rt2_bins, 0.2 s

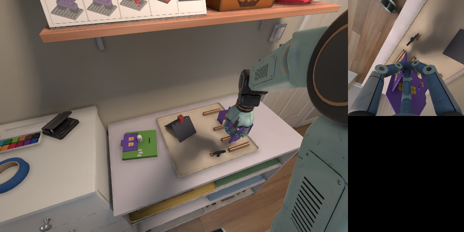R 354 -191 171, 2 -5 -100, 99 10 2, 0, tips 0 -8 146, 7 4 145, -5 5 145. Base. Camera 52 183 676, 67 -24 -70, -34 -94 0

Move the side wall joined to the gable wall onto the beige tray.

0 119 108 117 128 129 110 204 128 128 128 128 128 128 127 128 129 128 128 128
